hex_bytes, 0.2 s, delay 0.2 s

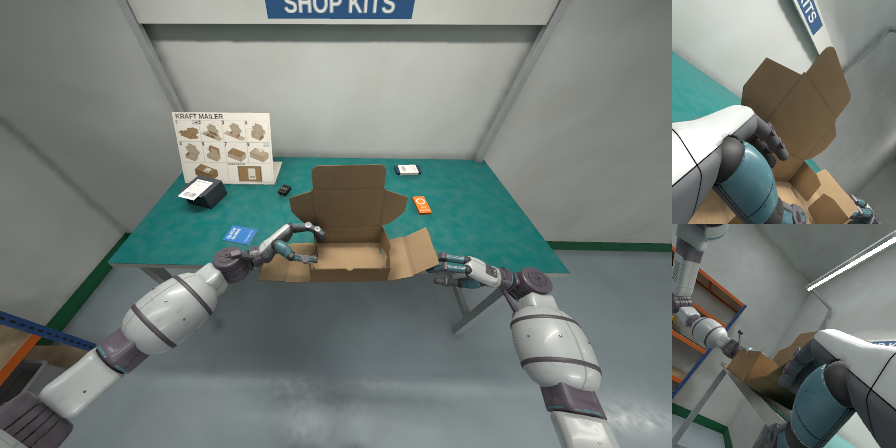R 317 633 358, -80 55 24, -53 -84 15, 54, tips 21 21 153, 30 95 154, 6 95 155. L -63 560 417, 97 15 -19, -21 16 -96, 65, tips 23 -14 153, 30 -99 154, 5 -100 154. Base. Head 0 48. Camera 1453, 0 74 67, 100 0 0

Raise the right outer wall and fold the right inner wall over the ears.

7A39D485B81F8E37848B98008008008008008008008008008008008008008008007458727A48178018108008177FF802800800800800800
